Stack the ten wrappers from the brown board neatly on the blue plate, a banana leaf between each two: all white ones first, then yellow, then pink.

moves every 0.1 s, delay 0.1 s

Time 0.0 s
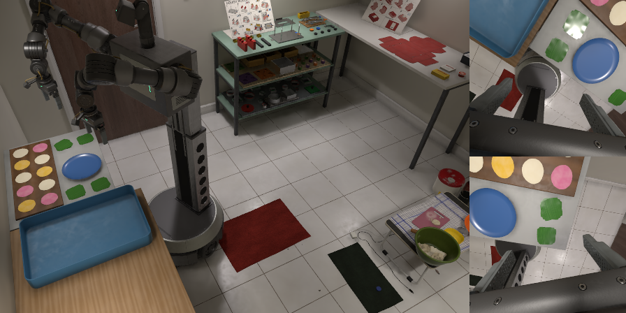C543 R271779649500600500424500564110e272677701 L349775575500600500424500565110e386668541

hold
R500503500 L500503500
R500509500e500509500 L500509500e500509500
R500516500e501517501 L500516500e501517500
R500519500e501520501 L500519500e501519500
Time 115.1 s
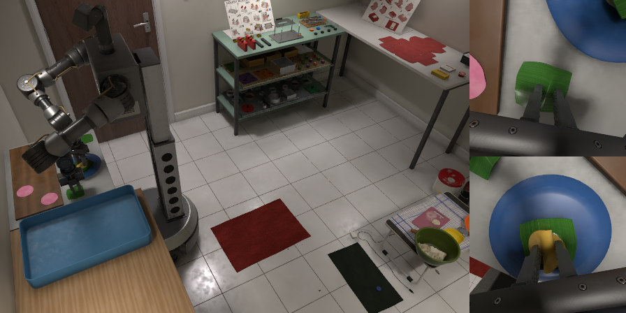C543 R305842602500600500404500526032e261745633 L310847559500600500589500546019e320743508

L500502499500500500491
R499502501 L499502499500500500495
L499502499
hold
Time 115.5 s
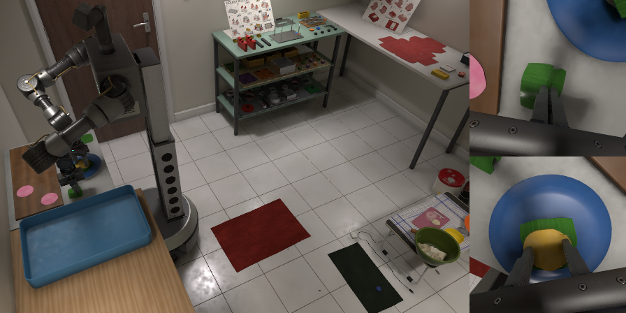C543 R305842602500600500404500526047e261745633 L310847558500600500589500546003e320743508

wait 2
R496493502 L500496499
R490484505 L500490500500499500500
R479480511e483480514 L499482503501495498500
R469481517e477477523 L499476506503491495500
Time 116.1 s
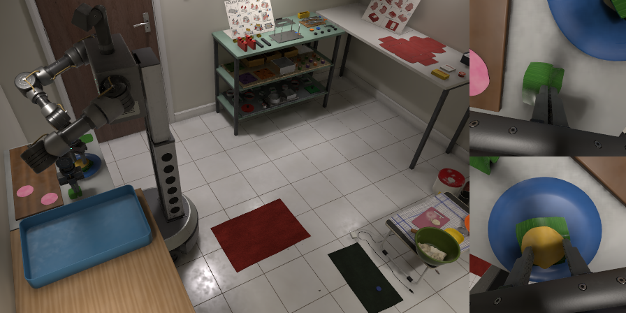C543 R302838603500600500404500526047e259742634 L311845558500600500588499547003e320742508

R461485521 L498473510504488494500
R457490522 L498475513504488494500
R455495522 L496478518504488494500
R455497523 L495480521505488494500
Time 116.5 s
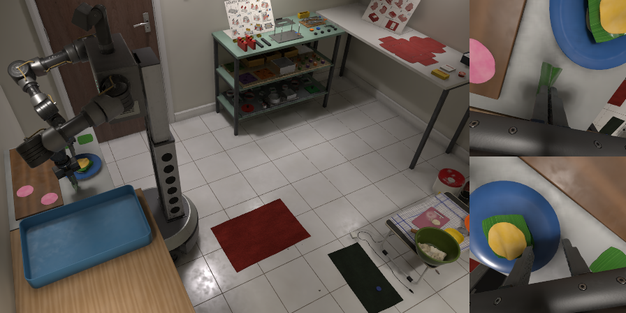C543 R285832612500600500404500527047e248734647 L310834563508599506579490561003e319735507

R455499523 L494484525505488494500
R456500523e485490538 L493488527505488495500e490497509
R455501523e487490537 L493492528506488495500e491501510
R455502523e489493536 L492495528506488495500e492503510
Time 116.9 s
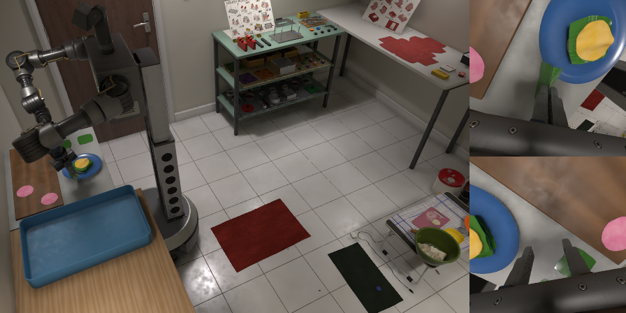C543 R266832622500600500404500526047e240730664 L307827574514598515565479573003e315732511

R455503523e492496533 L492498529506488495500
R457503522e494497530 L492499529506488496500
R458503521e495495528 L492500528506488497500
R462504519e497497522 L493501525507488497500
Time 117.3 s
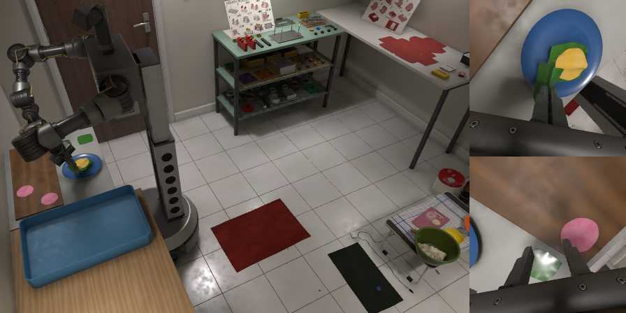C543 R245833633501600500404500526047e236727681 L303827587517595528548467582003e311736516

R471503515 L495501519507488497500
R480502510 L496501514506488497500
R491502505 L498502507504493498500
R497500502
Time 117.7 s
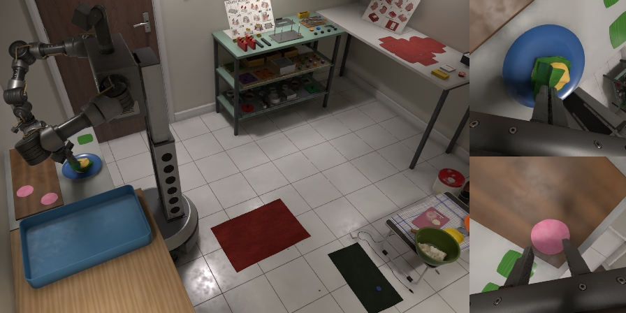C543 R236834637501600500404500526047e236727686 L301827594516591537534459585003e312739516

hold
R500500500
hold
L500500500500499500500
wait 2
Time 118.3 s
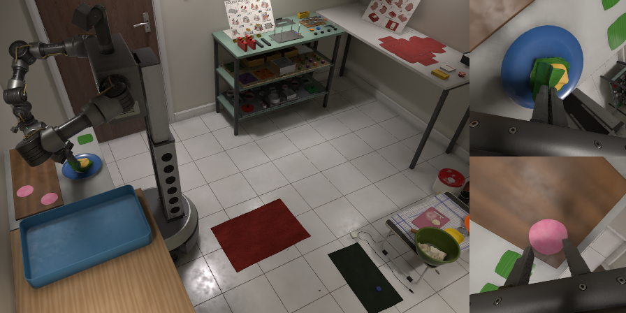C543 R236834638500600500404500526047e236727686 L301827594515591538533459585003e313740515

hold
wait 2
R500505500 L504510510496500502500
R499510500 L508520520492500503500
R499513501 L509522524494500502500
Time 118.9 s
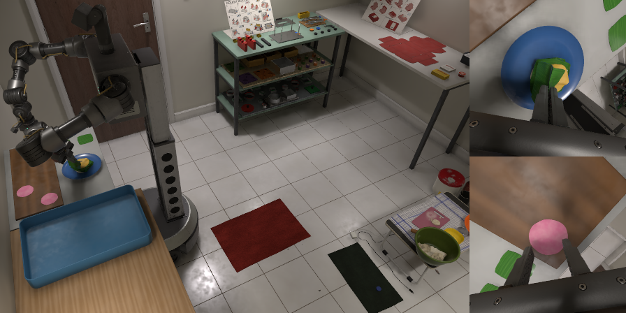C543 R236836637500600500404500526047e236729686 L302830596514593535534462586003e310743520

R499513501 L508519522496500501500
R500513500 L506515514494500503500
R500511499 L504512507490500505500
R501509499 L502509502487500505500
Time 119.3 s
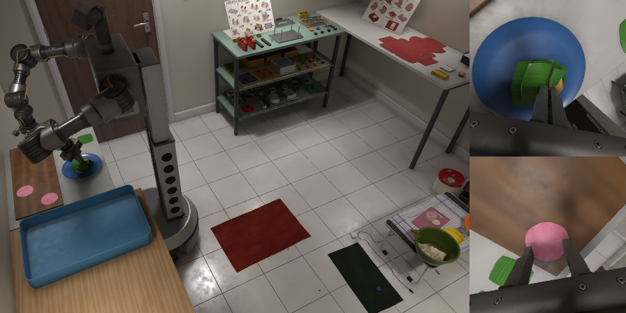C543 R235841638500600500404500526047e236732685 L305837604511595528535470589003e306748528

R500507500 L500508501486500505500
R500506501 L499508500485500506500
R500505500 L499506499485500506500
L500503499490500504500
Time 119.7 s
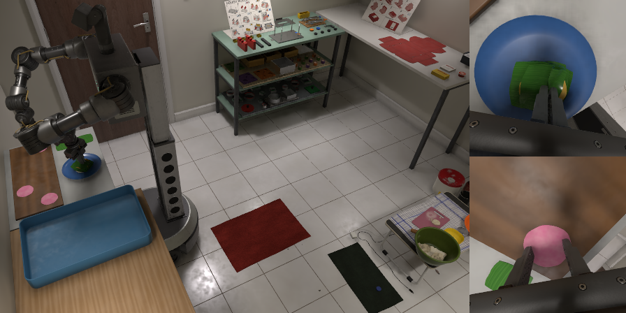C543 R235844638500600500404500526047e237735684 L305841604503600509536491593003e299748542

L500502499e495497512
hold
hold
R500501500500500500490 L500502499500500499525
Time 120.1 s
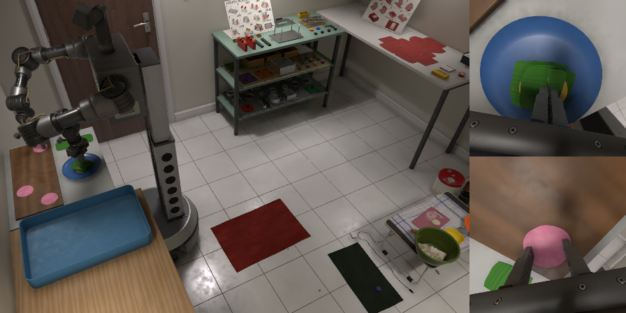C543 R235844638500600500404500526047e237735684 L305841604499600500537500593003e296747550

R501501501499500500490
R500502501499500500490 L500503499
R500502500500500500490
R500501500501500500490
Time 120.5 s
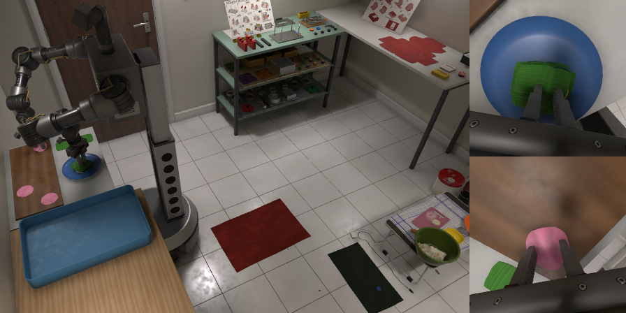C543 R235844638500600499404500526036e237735685 L305841604500600500537500593026e296747550

R500502500500500500490
R500502500500500500490
R500501500500500500491
R500502500500500500492
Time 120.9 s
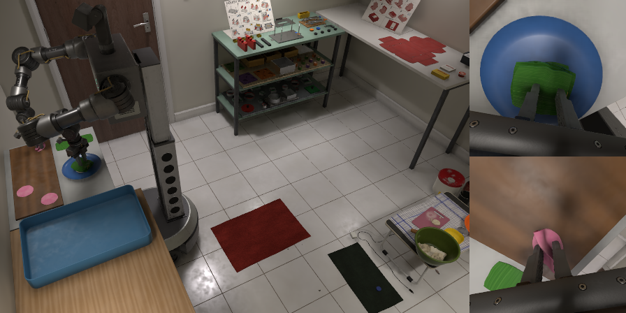C543 R235844638500600500404500526016e237735685 L305841604500600500537500593027e296747550

hold
R500501500500500500495
R500500500 L499501499
R501492500e499492499 L496492496
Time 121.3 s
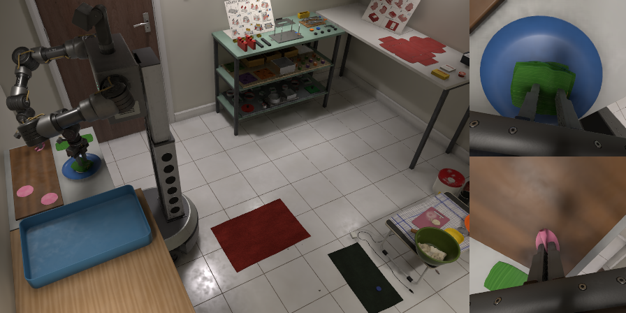C543 R236844638500600500404500526004e237735685 L305841604500600500537501593027e296747550

R504482498e498485499 L491483492500501500520
R512473493e498482497 L480479483501506500500
R522470489e499482493 L471481474501511500500
R530473484e500484487 L463486468500514500500
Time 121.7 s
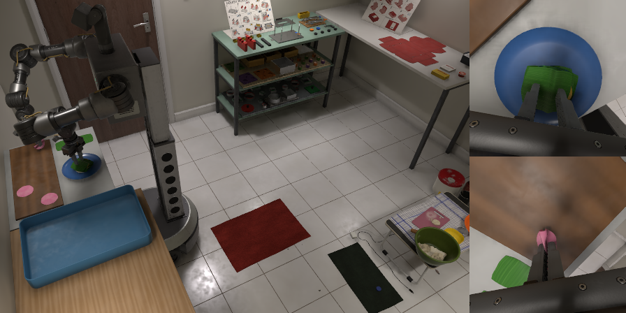C543 R238838637500600500404500526004e236730685 L301836600500600500540500592032e296741546

R536479481 L459491465500514500500
R539485480 L457496464500514500500
R540488480 L456498464500515500500
R541492480 L457500464500515500500e502488492
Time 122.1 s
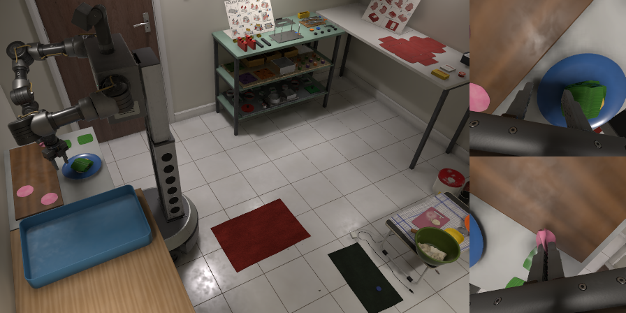C543 R252828629499600500404499526004e237725678 L284831586500600500558500582047e299733535

R542494479 L457501464500514500500
R542496478e511503463 L457502464500514501500
R542498479e513503462 L459504465500515501500
R542500479e516503460 L460505467500515501500
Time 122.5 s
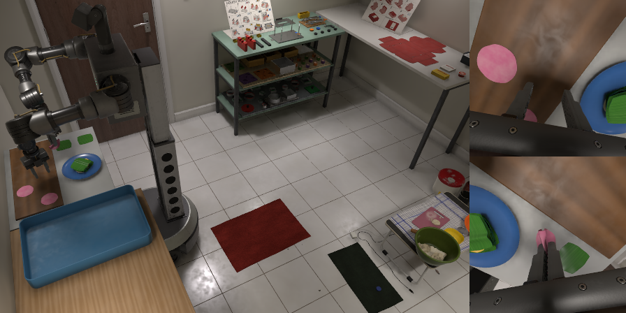C543 R270825620499600500404499526004e240726664 L265832571501600500574499568047e299729533

R542501479 L464504470500514500500
R542501479500500499500 L471503476499514500500
R542502479 L480502484499514501500
R539503481 L491502492500509501500
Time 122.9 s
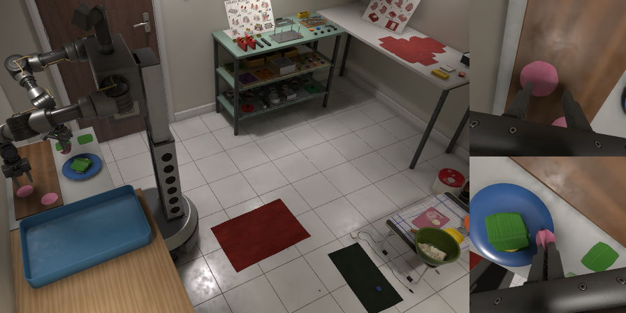C543 R289826610500600500404500526004e250729643 L249834558501600500588499548047e297730539

R536503482 L497501497
R528502485 L500500500
R520502490
R510501496
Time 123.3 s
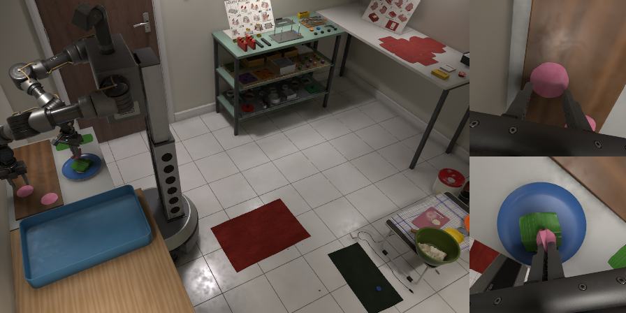C543 R303827603500600500404500526004e258732632 L248834556500600500590500544047e296730539

R503501499
hold
R500500500
R500501500
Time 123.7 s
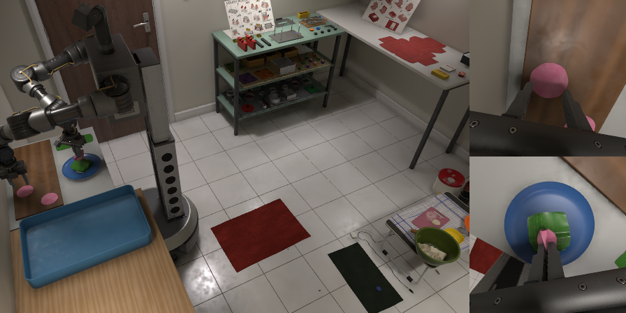C543 R305827602500600500404500526004e259733632 L247834556500600500590500544047e296730539

R500510500
R500520500
R500523500
R499522501e504514500
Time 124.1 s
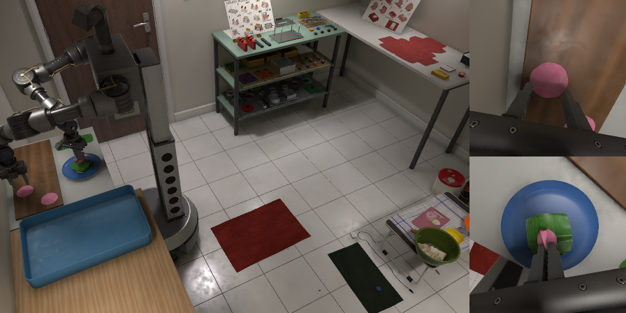C543 R305833602500600500404500527004e259736632 L248834556500600500590500544047e296730539

R500518500
R500513500500500501510
R501510500500500500508
R500508500
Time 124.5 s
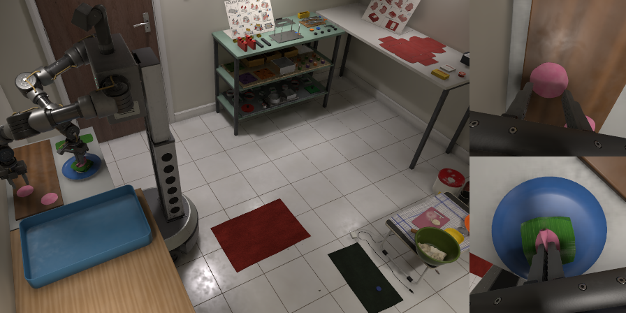C543 R305840602500600500404500526004e260741632 L247834556500600500590500544047e296730539

hold
hold
R500502500500500501497
hold
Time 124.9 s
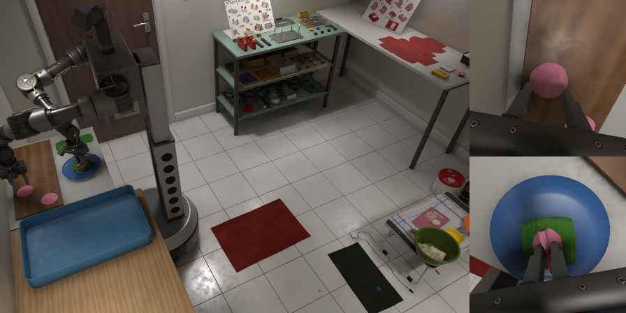C543 R305841602500600500404500526008e261743632 L248834556500600500590500544047e296730539

R500501500500500500503
hold
hold
hold
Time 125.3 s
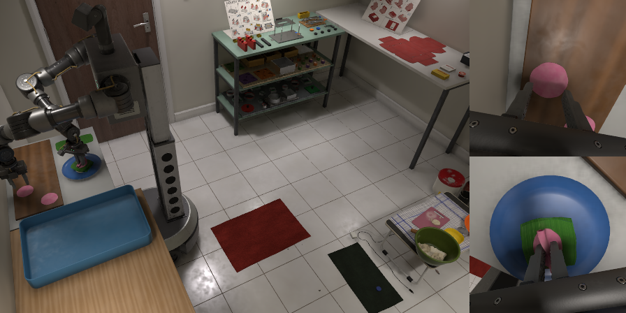C543 R305841602500600500404500526011e261743632 L248834556500600500590500544047e296730539

R500502500500500500537
Re499508504
hold
R500503501
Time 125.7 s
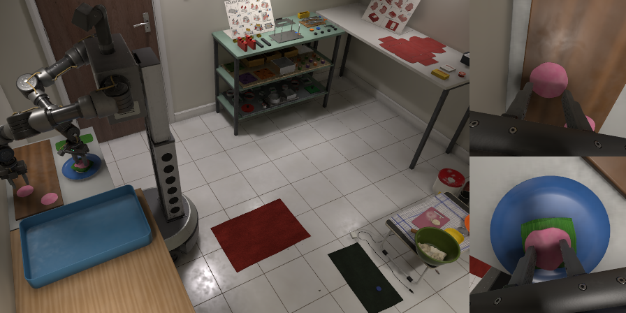C543 R305841602500600500404500526045e261744632 L248834556500600500590500544047e296730539

hold
hold
R499502501
R499500502
R498492505
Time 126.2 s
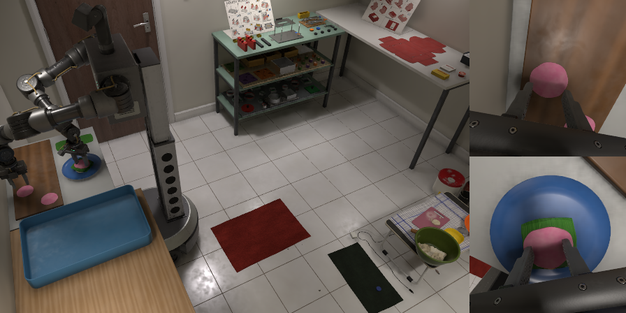C543 R305841602500600500403500526047e260744633 L248834556500600500590500544047e296730539

R496484510500499500490
R493480523500493500490
R490483537500487500481
R487490547500484500500
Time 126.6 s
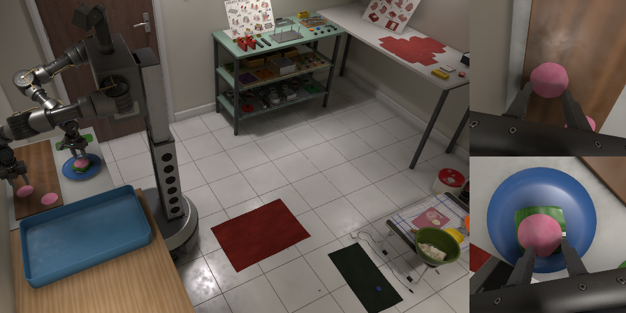C543 R303835609500600500402500520037e257740636 L248834556500600500590500544047e296730539

R485496551500484500500e478492532
R485501551501484500500e478496535
R485503551501483500500
R486505551501484500500
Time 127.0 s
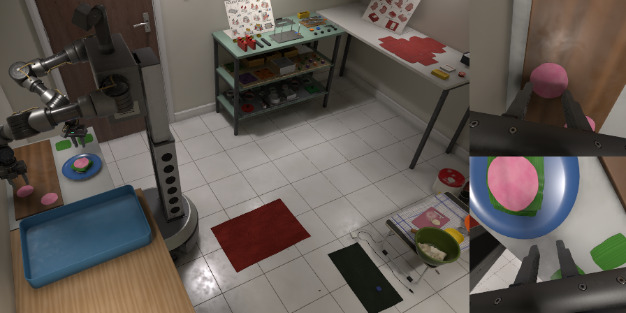C543 R296833633500600500400500492029e245738654 L247834556500600500590500544047e296730539

R486506551500484500500
R486507548500484500500
R487507543500484500500
R490505534500483500500
